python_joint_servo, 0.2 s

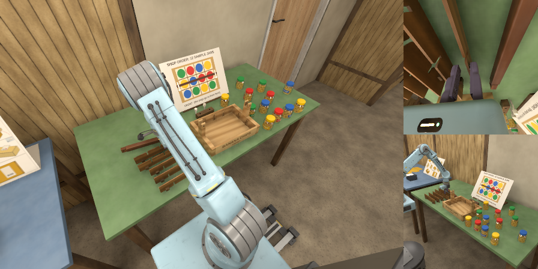R joints -9 51 -17 101 17 36 56, 583 -24 51, 0 1 -100, 100 0 0, 20. Torso joints 526. Base. Camera 5 140 752, 55 -38 -75, -57 -82 0
arm.servo_j([-0.153, 0.895, -0.294, 1.770, 0.305, 0.635, 0.969])
arm.gripper.move(0.020)
torso.move(0.526)
base.move(0.000, 0.000, 0.000)

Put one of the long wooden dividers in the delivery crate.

arm.servo_j([-0.149, 0.908, -0.286, 1.774, 0.317, 0.614, 0.968])
